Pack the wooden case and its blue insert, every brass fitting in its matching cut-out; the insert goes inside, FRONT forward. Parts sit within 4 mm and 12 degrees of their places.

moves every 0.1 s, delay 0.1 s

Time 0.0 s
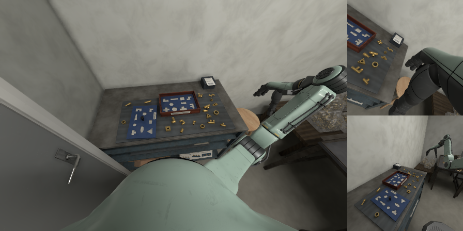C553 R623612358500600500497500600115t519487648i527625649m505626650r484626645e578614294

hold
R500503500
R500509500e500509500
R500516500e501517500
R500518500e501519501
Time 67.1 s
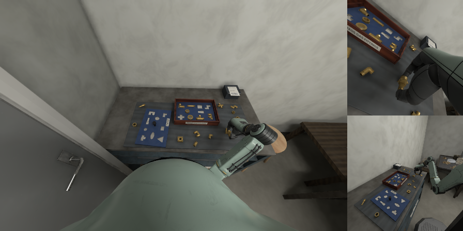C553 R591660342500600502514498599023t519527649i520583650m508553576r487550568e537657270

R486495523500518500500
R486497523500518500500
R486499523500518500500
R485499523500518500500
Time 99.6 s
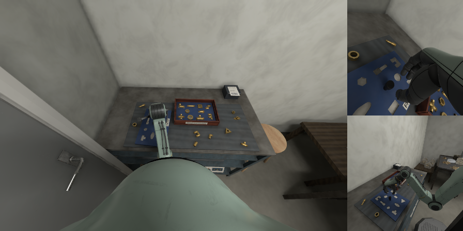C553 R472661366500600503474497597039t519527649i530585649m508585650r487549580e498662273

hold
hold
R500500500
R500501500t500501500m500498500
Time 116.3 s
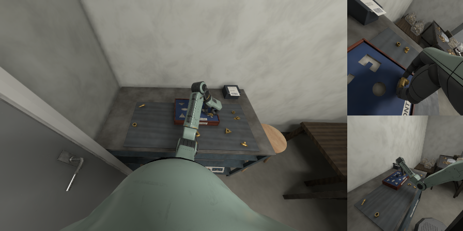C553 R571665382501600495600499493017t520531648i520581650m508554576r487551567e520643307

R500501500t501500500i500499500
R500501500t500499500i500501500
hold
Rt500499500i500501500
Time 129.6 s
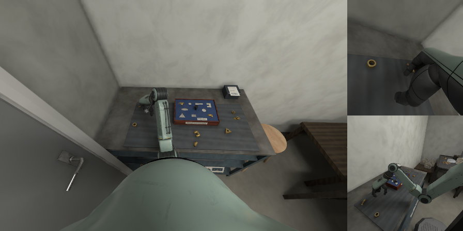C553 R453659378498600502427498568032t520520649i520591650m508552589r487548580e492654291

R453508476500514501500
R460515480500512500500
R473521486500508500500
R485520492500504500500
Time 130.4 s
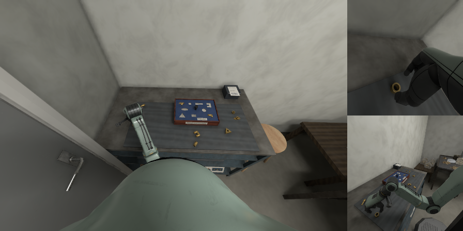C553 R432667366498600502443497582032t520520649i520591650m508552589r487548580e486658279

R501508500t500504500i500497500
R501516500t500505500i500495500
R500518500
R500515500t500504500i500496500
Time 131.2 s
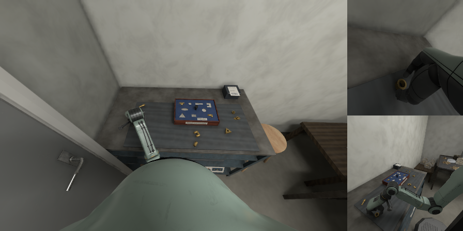C553 R432677366498600502443497582021t520528649i520583650m508552589r487548580e488660275

Ri500495500
Rt500504500i500495500
Rt500504500i500495500
Rt501500500i500499500
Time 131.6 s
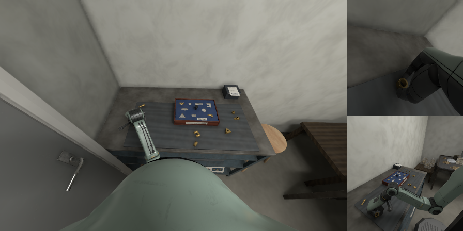C553 R432677366498600502443497582014t519532649i520577651m508552589r487548580e488660275

Rt501504499i501495499m500500499r500500499
Rt501509498i502491497m500500496r500500497
Rt501512497i502489497r500500496
Rm500500496r500500496
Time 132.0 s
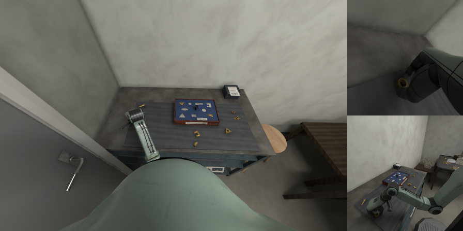C553 R432677366498600502443497582013t520532649i521576650m508552586r487548577e489660275

R500497500t500512497i501489497m500500496r500500497
R500494500m500500496r500500497
R500489500m500500496r500500497
R501483500t501512497m500500496r500501497
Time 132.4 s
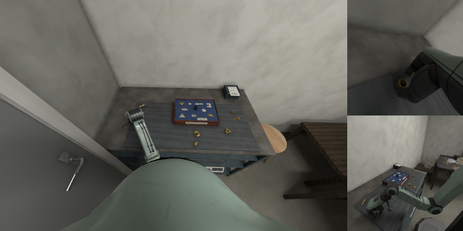C553 R432675366498600502443497582012t519533648i521576650m508553581r487548573e488660276

R504472501m500500496r500501497
R507462502500501500500
R516458503m500501497r500501497
R527459505500502500500
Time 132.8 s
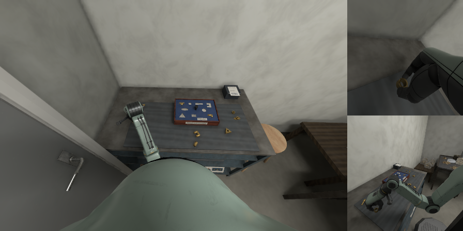C553 R436660367498600503444496583012t519533648i521576650m508553577r487550570e486657283

R539468508500503500500
R548479511499503499500r500502499
R552490512499503499500
R553496512500503500500
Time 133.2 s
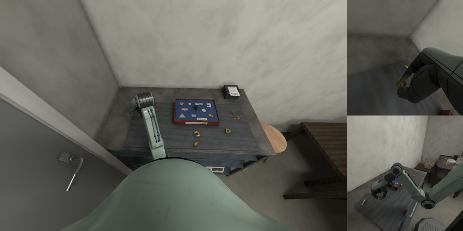C553 R455649372498600503448497585013t519533648i521576650m509554576r486552567e492655289

R553500511500504500500
R554500511500504499500
R554500511500504499500
R553500511499504500500
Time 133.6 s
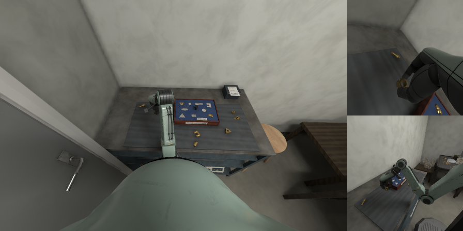C553 R479649377498600503453496588013t519533648i521576650m509554576r486552567e502655291

R552500511499503500500
R553500511500503499500
R553500511500504499500
R553500512500504499500
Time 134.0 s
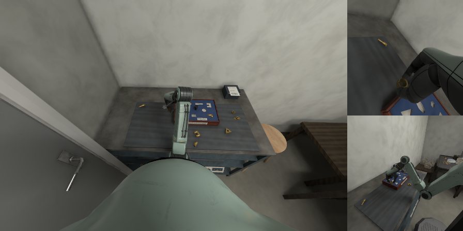C553 R502649381498600502458497591013t519533648i521576650m509554576r486552567e511653294

R553500512500504499500
R553499511501504499500
R552499510500504500500
R552500511500504500500
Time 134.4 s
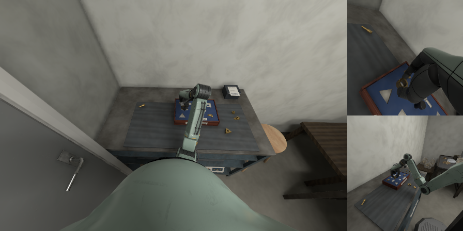C553 R526649387498600502463497593013t519533648i521576650m509554576r486552567e522649298

R553500511500503499500t502511498
R553501511500504499500
R552506511501504499500
R549512510501503499500
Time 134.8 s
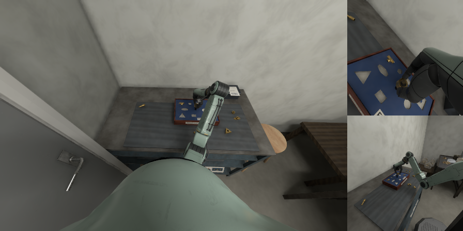C553 R550651392499600502468497595013t520533649i521576650m509554576r486552567e533644301

R538521508500503499500
R525528506
R512526503
R503518500501501499500
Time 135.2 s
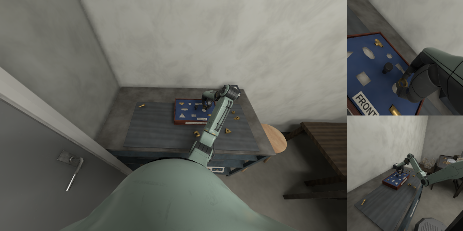C553 R562661394499600502470498595013t520533649i521576650m509554576r486552567e537643300

R499509500
R499503500
hold
hold
R499504500500500501500t501509498i501492498
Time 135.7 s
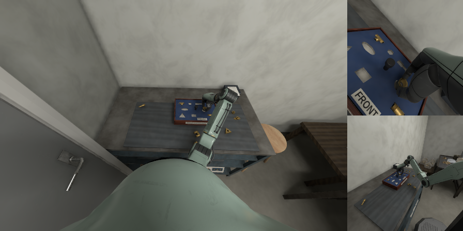C553 R562663394499600503471497596013t520533649i521576650m509554576r486552567e536644299

R499507499t500503499i500497499
R500506499t500499500i500501500
hold
Rt500499500i500501500
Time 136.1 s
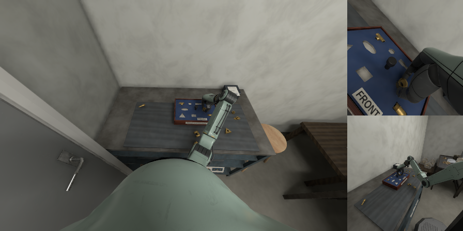C553 R562666394498600503471497596015t520532649i521578650m509554576r486552567e536644298

Rt500499500
Rt500497500i499502500
Rt500493500i499507500m500499504r500498503
R500499500t500489500i499510500m500498508r500497507
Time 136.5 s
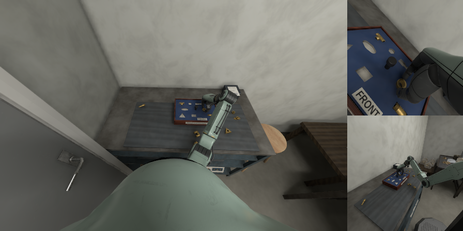C553 R562665394498600503471497596017t520530649i520579650m509554576r486552567e536644298

R500498500t500486500i499512500m500498509r500497508
R500492500t500492500i500509500m499500507r500499507
R502487497t500498500m499501506r500500505
R511487488
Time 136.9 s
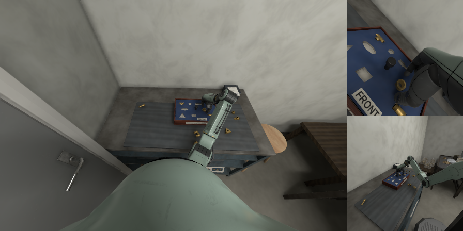C553 R562663394499600503471497596036t519517649i519593650m508552586r487549577e537644299

R521490478500502500500r500500502
R529493470
R532497466499502500500
R532499465499503500500
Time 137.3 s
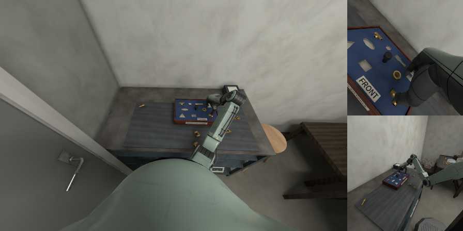C553 R572659384499600503473497596036t520518649i520594650m508552589r487549579e542645293

R532500466500503500500
R533501466499502500500
R533503465499502500500
R532506466499503500500
